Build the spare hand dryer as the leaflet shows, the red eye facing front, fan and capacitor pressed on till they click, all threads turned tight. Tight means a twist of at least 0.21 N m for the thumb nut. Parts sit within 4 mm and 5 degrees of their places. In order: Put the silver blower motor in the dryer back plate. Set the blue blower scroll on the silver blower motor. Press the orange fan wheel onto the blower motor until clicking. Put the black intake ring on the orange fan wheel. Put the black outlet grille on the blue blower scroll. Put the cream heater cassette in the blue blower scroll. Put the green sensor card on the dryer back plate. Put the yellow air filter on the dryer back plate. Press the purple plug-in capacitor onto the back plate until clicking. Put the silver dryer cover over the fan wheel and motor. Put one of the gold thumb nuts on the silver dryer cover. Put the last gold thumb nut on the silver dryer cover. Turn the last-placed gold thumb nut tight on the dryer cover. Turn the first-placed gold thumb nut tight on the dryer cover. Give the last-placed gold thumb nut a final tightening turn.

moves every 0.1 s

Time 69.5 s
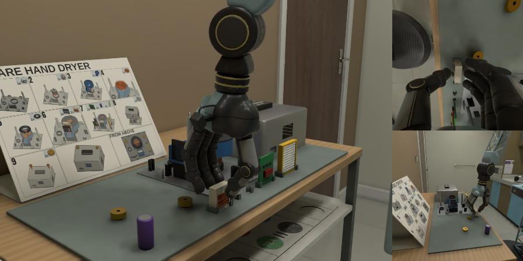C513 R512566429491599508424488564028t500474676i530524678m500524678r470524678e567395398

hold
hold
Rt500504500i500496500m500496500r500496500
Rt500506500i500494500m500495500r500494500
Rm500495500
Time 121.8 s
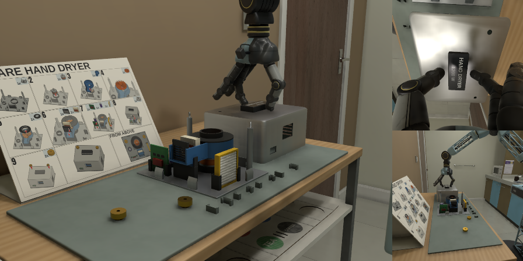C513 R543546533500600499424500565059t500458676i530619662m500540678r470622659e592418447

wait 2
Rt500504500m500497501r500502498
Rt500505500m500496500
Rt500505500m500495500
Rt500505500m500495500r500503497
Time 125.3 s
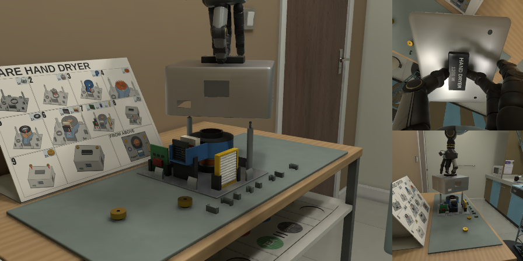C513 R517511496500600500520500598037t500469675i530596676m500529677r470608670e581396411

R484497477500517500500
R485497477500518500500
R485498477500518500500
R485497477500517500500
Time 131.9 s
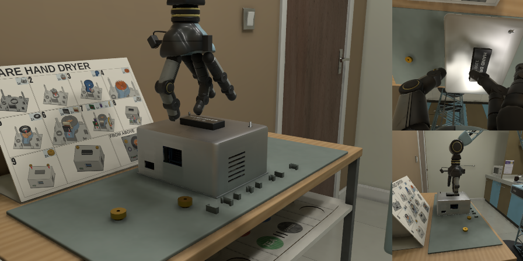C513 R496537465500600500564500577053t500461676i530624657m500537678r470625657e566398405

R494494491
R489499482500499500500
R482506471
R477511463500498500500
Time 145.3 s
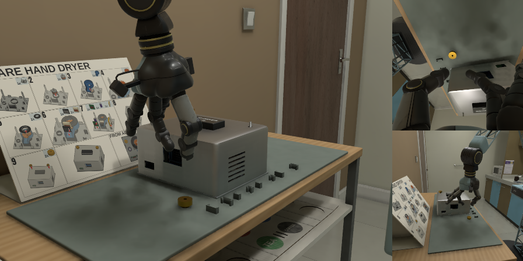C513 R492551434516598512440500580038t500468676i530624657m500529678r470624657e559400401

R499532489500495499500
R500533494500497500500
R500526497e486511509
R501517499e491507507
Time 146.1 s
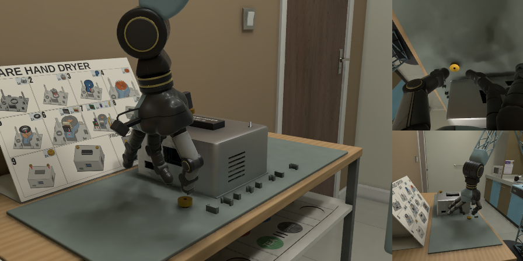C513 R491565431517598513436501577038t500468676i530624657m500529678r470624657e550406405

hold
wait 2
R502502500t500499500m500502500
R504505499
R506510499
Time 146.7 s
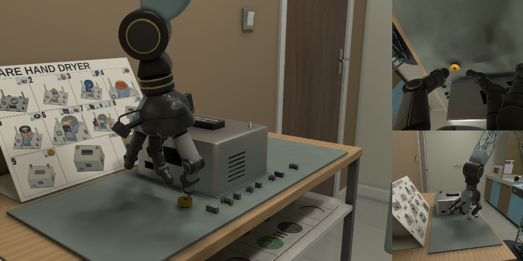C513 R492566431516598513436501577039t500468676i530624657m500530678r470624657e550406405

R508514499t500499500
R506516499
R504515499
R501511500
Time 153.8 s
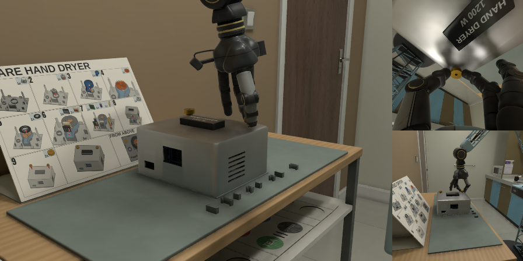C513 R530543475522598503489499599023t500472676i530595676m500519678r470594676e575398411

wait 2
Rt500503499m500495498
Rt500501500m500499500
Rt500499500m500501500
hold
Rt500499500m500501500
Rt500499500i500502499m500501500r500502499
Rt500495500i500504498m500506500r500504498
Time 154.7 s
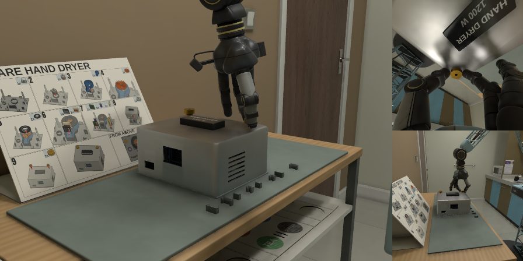C513 R530544475522598503489499599028t500470676i530595676m500521678r470595676e574398411

Rt500494500i500515492m500508500r500517491
Rt500496500i500520488r500520489
Rt500499500i500519488r500516490
R500498500t500502500i500515489r500513490
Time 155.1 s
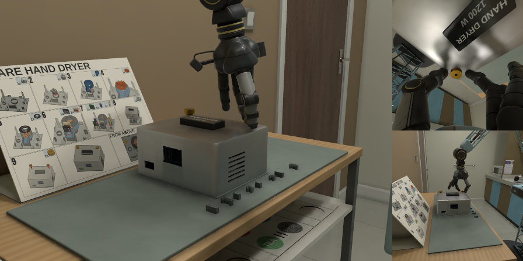C513 R530544475522598503489499599039t500466676i530614665m500528678r470613666e574398411

R500495500t500503500i500509493r500510492
R500491500i500506495
R501486500r500504497
R501485500i500502498r500502498
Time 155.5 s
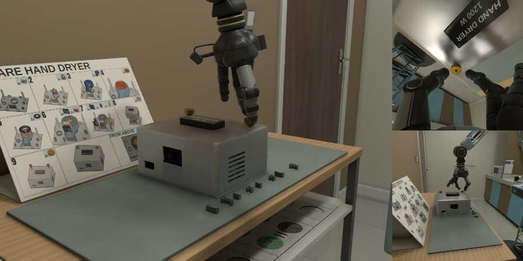C513 R530539475522598504489499599037t500469676i530623658m500529678r470623658e576396409

R500488500r500502499
R500494500
R500498500
Ri500501500
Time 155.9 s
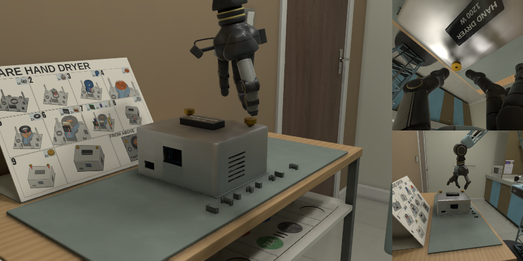C513 R530537475522598503489499599037t500469676i530624657m500529678r470625657e577395408

hold
hold
Rt500497501i500498502m500503501r500498502
Rt500482505i500490508m500518504r500490508
Rt500460506i500480515m500537505r500479515
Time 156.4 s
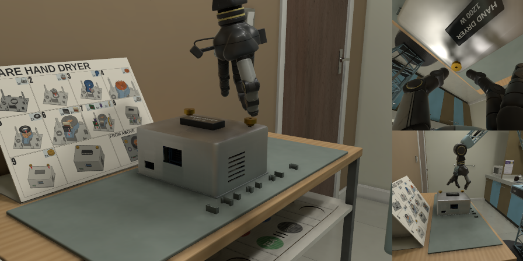C513 R530537475522598503489499599046t500464678i530622659m500534680r470622659e577395408

Rt500447500i500474517m500552500r500475517
Rt500458496i500475513m500539496r500476513
Ri500483508m500526495
Rt500485495m500512496
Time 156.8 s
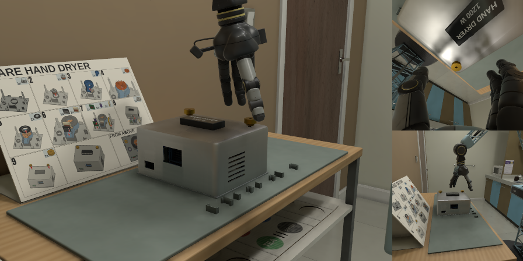C513 R530537475522597503489499599147t500415679i530593677m500585680r470593677e577396408

Rt500492497m500506498r500497501
hold
R500499500499497500500t500502499i500496500m500497500r500496500
R500499500498493500500t500506499i500493500m500493500r500493500
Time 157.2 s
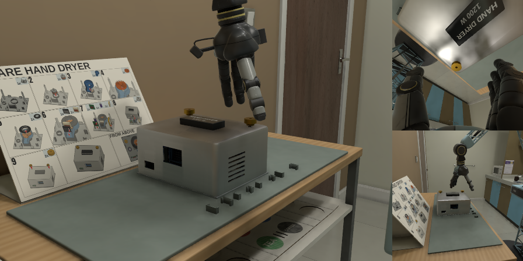C513 R530537475522598503487500599152t500409676i530589678m500589678r470590678e577395408

R501500500496485501500t500509500i500491500m500491500r500491500
R501500500495476501500t500510500i500490500m500490500r500490500
R501500500494470501500t500510500i500490500m500490500r500490500
R501500500493468501500t500508500i500490500m500490500r500489500
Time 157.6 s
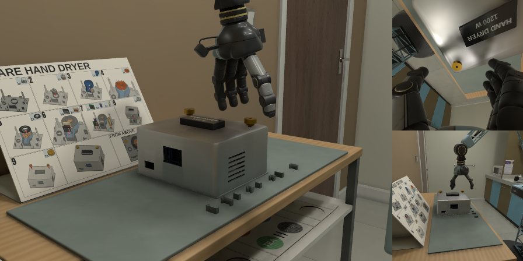C513 R530536475520598503457506590133t500421677i530576679m500576679r470577678e580395409

R501500500493468501500t500506499i500490499m500490499r500489499
R501500500494467501500t500506500i500489500m500489500r500489500
R500500499494467501500t500506500i500489500m500489500r500489500
R501500500494467501500t500508499i500489500m500489500r500489500
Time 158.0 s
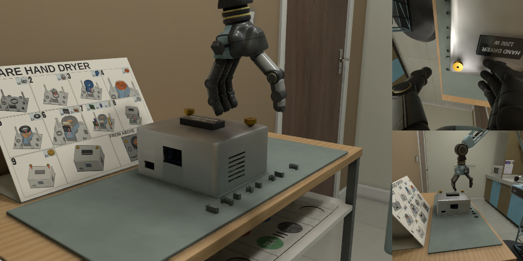C513 R530537475517598503423512562115t500427676i530565678m500565678r470565678e584395411

R501500501494468501500t500509500i500489500m500489500r500489500e513500508
R501499500495468501500t500509500i500489500m500489500r500489500
R501499500495467501500t500509500i500489500m500489500r500489500
R501500499495467502500t500510500i500489500m500488500r500489500
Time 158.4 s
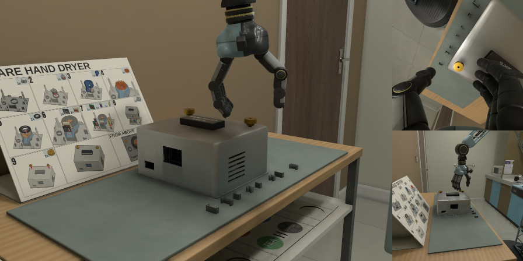C513 R531536475514599502403514518093t500436676i530551678m500552678r470551678e589395414

R501500500495467502500t500510500i500488500m500488500r500488500
R501500500495467501500t500510500i500488500m500488500r500488500
R501500500496467501500t500510500i500488500m500488500r500488500
R501501500496467502500t500511500i500490500m500490500r500490500
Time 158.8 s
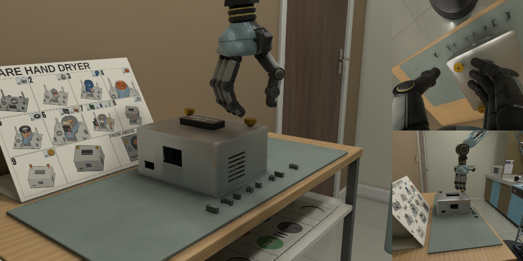C513 R531536475511599501408511462064t500448676i530536678m500536678r470536678e594395416

R501500500496467502500t500511500i500495500m500495500r500495500e515503508
R501500500497467502500t500512500i500496500m500496500r500496500
R501500500497467502500t500512500i500498500m500498500r500498500
R501500499497467501500t500501500m500499500r500499500
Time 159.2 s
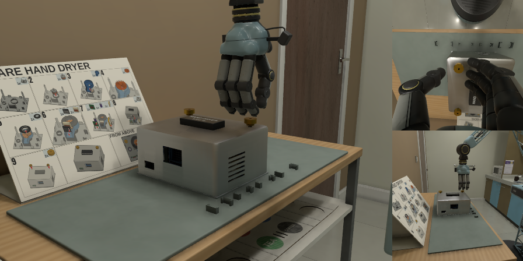C513 R531536475508600501433506426047t500460676i530530678m500530678r470530678e600397419

R501500500498467501500t500504498i500497499m500497499r500497499
R501500500498467502500t500503499i500499500m500499500r500499500
R501500500498467502500t500505500i500501500m500501500r500500501e518504511
R501500500498467502500t500504500i500501500m500501500r500501500
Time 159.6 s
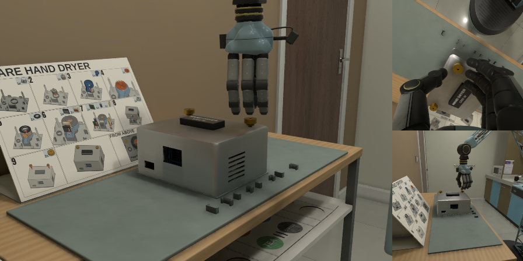C513 R531536475505600501482501402040t500465675i530528678m500528678r470528678e606398423

R501500500498467502500t500501500
R501500499499468502500t500504499i500497499m500497499r500497499
R500500500499473502500t500501500i500500501m500500501r500501500
R500500500499482501500t500502500i500499500m500499500r500499500
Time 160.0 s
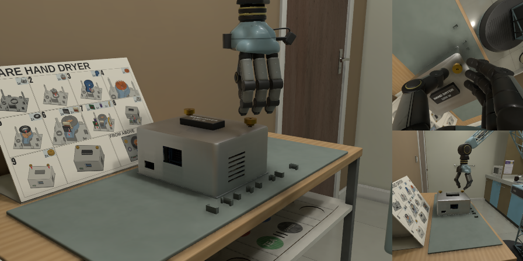C513 R532536475501600500528500404036t500468675i530527678m500527678r470527678e613400426

R500500500499490501500t500506499i500497500m500497500r500497500
R500500499500495501500t500501501i500501500m500501500r500501501
R500500500500498500500
R500500500t500498501r500502500
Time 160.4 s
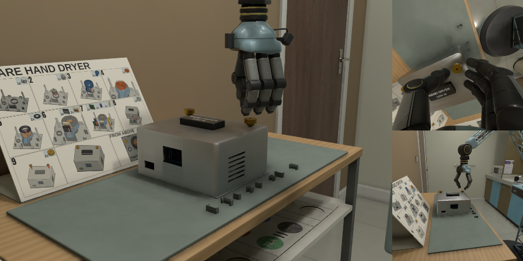C513 R532536475501600500538499407035t500470676i530528678m500528678r470528678e614401428

hold
hold
hold
hold
R499504500
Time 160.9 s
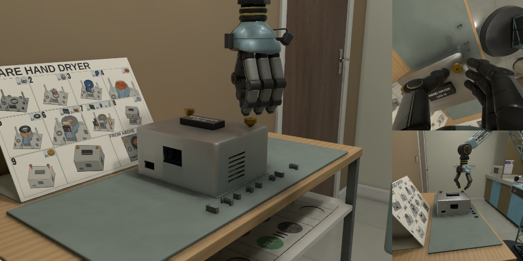C513 R532536475501600500538499407036t500469676i530529678m500529678r470528678e614401428

R499508500500500501500
R499513500
R500514500
R500512500
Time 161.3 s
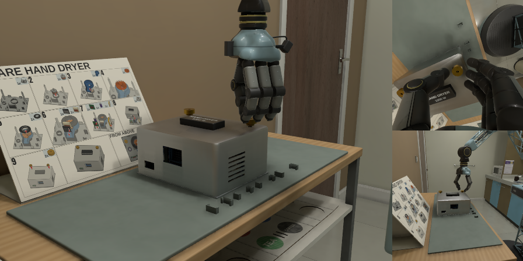C513 R531540475500600499538500407036t500469676i530529678m500529678r470528678e613403430

R499509500
R500505499
hold
R501500500
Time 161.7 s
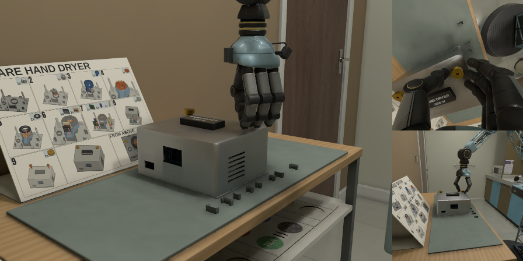C513 R531544474500600499538500407036t500469676i530529678m500529678r470528678e613404432

hold
hold
hold
R500500500500501500500t500502500i500498500m500498500r500499500
R500500500500502500500t500505500i500495500m500495500r500495500
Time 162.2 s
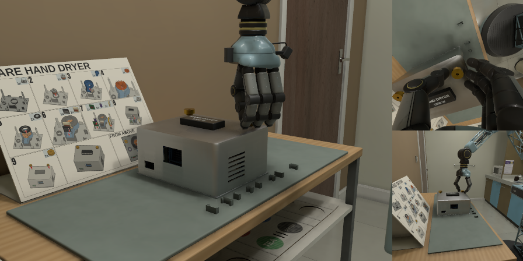C513 R531544475500600500537500407036t500469676i530528678m500528678r470528678e613404432

R500500500500505500500t500505500
R500500500500511500500t500505500i500495500m500495500r500495500
R500500500500526500500t500505500i500495500m500495500r500495500
R499500500500541500500t500505498i500498499m500498499r500498499
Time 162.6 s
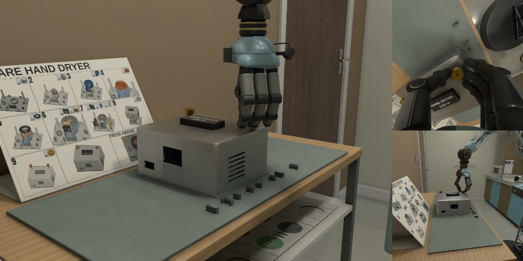C513 R531544475500600499518499402026t500475676i530522678m500523678r470522678e610402430

R499500500501548500500t500511496i500495498m500494498r500496498
R499500500501548500500t500518493i500493497m500490496r500493497
R500500499500548500500i500493498r500493498
R500500499500548500500t500517494i500494499m500488497r500494499
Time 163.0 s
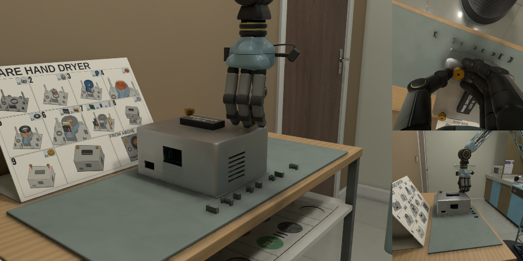C513 R532544475500600500449500414023t500478675i530516675m500524678r470516675e602399423

R499500499500547500500m500487496
R498499499500547500500t500515495m500486496
R498500499500547500500t500513495i500500501m500488497r500500501
R498500499500547500500t500510497i500502501m500490498r500502501
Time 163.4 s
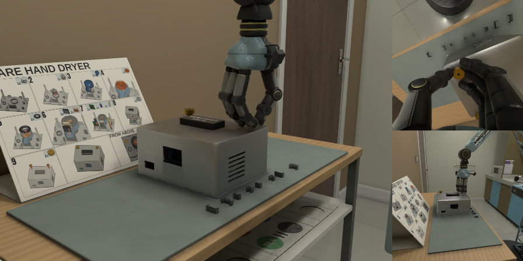C513 R532544475500600500405500468022t500479675i530513675m500524678r470513675e596396418

R498499500500548500500t500507498i500504501m500491498r500504501
R498500500500548500500t500505498i500504501m500493498r500504501e488498492
R498500500500547500500t500503499i500505501m500494498r500505501
R498500501500547500500t500502499m500495499
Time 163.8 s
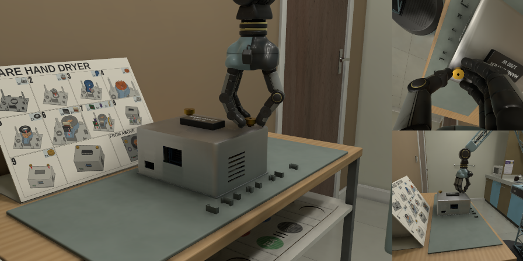C513 R532544474500600499407500538024t500477676i530517677m500524678r470517677e590395414

R498500501500548500500t500505498i500502500m500493498
R499500501500548500500t500509497i500499500m500492498r500499500
R500500500500547500500t500515495i500495499m500491497r500496499
R500500500500547500500t500518493i500494498m500489496r500494498
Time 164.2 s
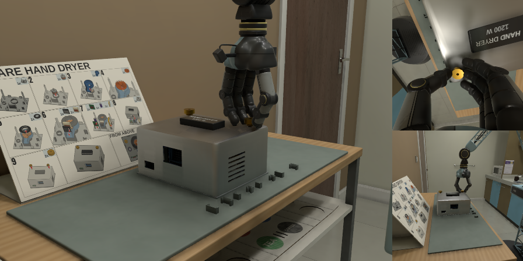C513 R531544474500600499454501589023t500477676i530517677m500523678r470518677e585394411

R500500501500548500500t500516494m500489497r500496499
R499500502500548500500t500513496i500499500m500490498
R500500502500547500500t500510497i500502501m500491498r500501501
R500500502500547500500t500508497i500503501m500492498r500502501
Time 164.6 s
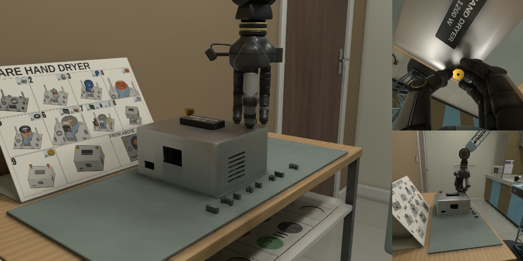C513 R531544474499600499524501597023t500477676i530514676m500523679r470514676e580394407

R500500501500548500500t500505498i500504501m500494498r500504501
R500500501500548500500t500504499r500504501e491501494
R500500501500547500500t500503499i500503501m500495498r500504501
R501500501499547500500t500505499m500493498r500501501
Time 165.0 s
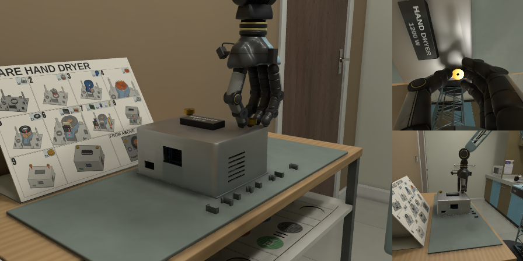C513 R531544475499600500576501565024t500476676i530517677m500523678r470518677e576394404

R501500500499548500500t500507498i500499500m500493498r500499500
R500501500500548499500t500509497m500492498
R500501500500547499500t500508498i500499500m500493498
R500500500500547500500t500506498m500494498
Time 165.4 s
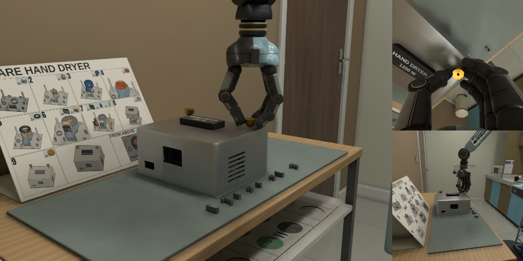C513 R531544475500600500600500491023t500477676i530517677m500523678r470518677e570395401

R501500500500547500500t500504498i500501500r500501500
R501500499500535500500t500503499m500495499
R500500499500517500500i500502501r500502501
Rt500506498i500501500m500493498r500501500
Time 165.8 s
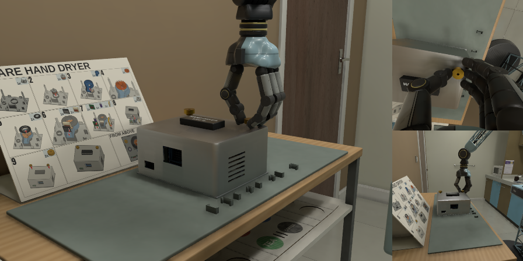C513 R531544475499600500583501444024t500476676i530518677m500524679r470519677e566395398

Rt500508498i500499500m500492498r500498500
Rm500493498
R500500500500497500500t500503499i500499500m500497499r500499500
R500500500500493500500t500499500i500501500m500500501r500502500
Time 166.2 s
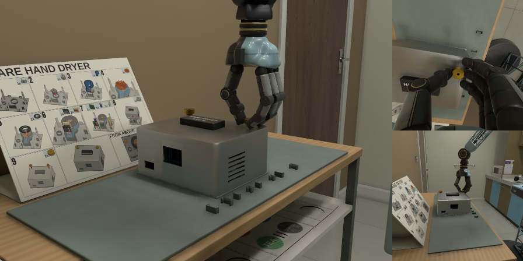C513 R531544475499600500584501445024t500477676i530517677m500524679r470517677e566395398

R500499499500481500500i500502500m500501500
R501498500500465500500t500498500r500503500
R501497500500455500500i500502500m500501499
R500497500500453500500t500498500i500503500m500502500r500503500
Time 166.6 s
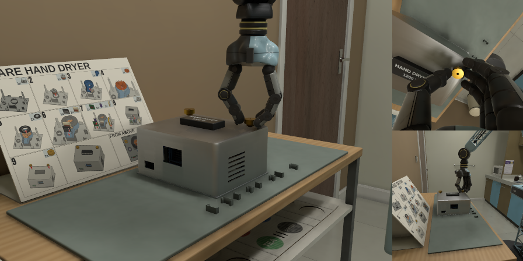C513 R531544475499600500599500488027t500474676i530519677m500525679r470520677e570395400

R500497500500453500500t500494500i500507501m500505500r500506501
R500498500500454500500t500494500i500508501m500505500r500507501e515498509
R500499501500454500500m500503499r500506500
R500500501500454500500t500498499i500504500m500500499r500504500
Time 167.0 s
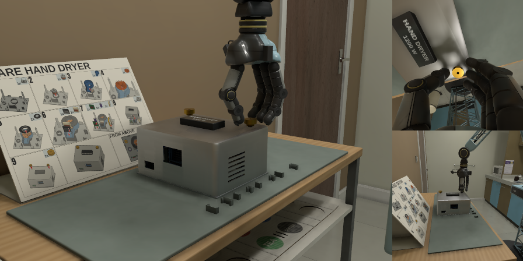C513 R531543475500600499584500554037t500469676i530527678m500530678r470527678e575394403

R500500500500455500500m500499500
R500500500500455501500
R501500500500455501500
R501500500500454500500
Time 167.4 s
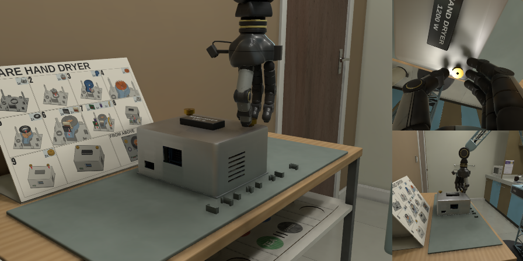C513 R531543475500600499531501595037t500469676i530529678m500529678r470528678e580394406

R500500500500453500500
R500500500500453500500
R500500500500453500500
R500500500500453500500
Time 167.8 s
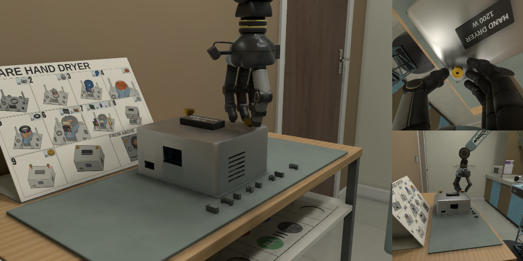C513 R531543475500600499462501593037t500469676i530529678m500529678r470528678e584394409

R500500500500453500500
R500500500500452500500e514502510
R500500500500452500500
R501500500500453500500
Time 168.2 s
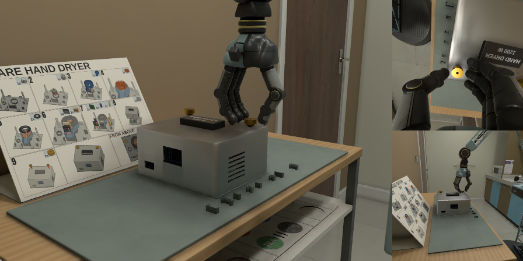C513 R531543475500600500411500545037t500469676i530529678m500529678r470528678e589395413

R500500500500453500500
R500500500500453500500
R500500500500453500500
R500500500500452500500
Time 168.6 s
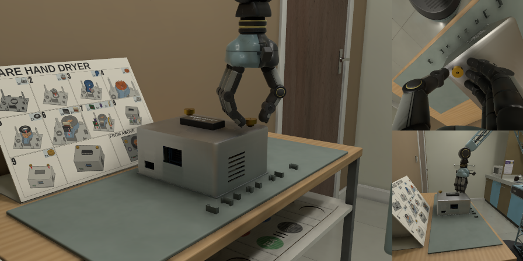C513 R531543475500600500403500477037t500469676i530529678m500529678r470528678e595396416

R500500500500452500500
R501501500500453500500e517505514
R501501500500453500500
R500501500500452500500
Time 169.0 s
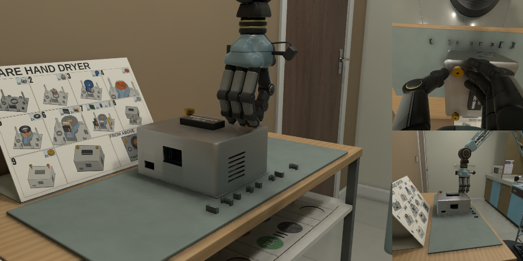C513 R531543475500600500442500419037t500469676i530529678m500529678r470529678e601398422

R499502500500451500500
R500503500500450500500
R501503500500451500500
R500503500500460500500
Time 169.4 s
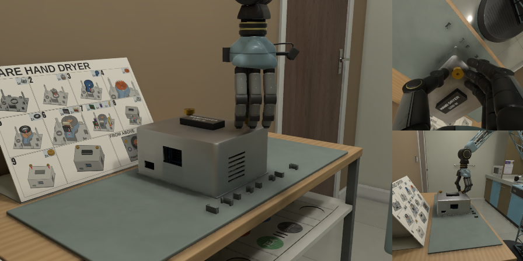C513 R531544475500600500512500401037t500469676i530529678m500529678r470529678e608401428

R500502499500472500500
R500501500500485500500
hold
hold
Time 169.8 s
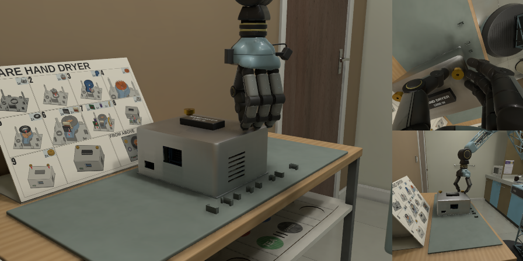C513 R531544475500600500538500408037t500469676i530529678m500529678r470529678e611403431

Rm500499500r500499500
R500500499500503500500t500503500i500496500m500495500r500496500
R500500499500506500500t500504500i500495500r500495500
R499500500500511500500t500504500m500495500r500495500
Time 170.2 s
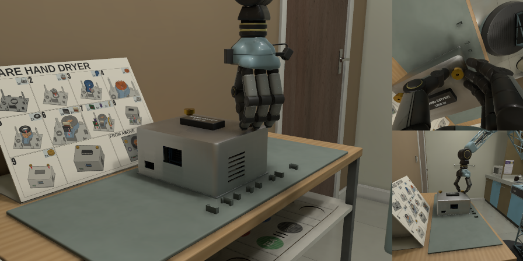C513 R531544475500600500534500406032t500470676i530526678m500525678r470526678e611403430

R500500500500526500500t500504500i500495500m500495500r500495500
R500500500500541500500t500504500i500496500
R499500499500548500500t500504500m500499500
R499500500500550500500t500502500i500499500m500497499
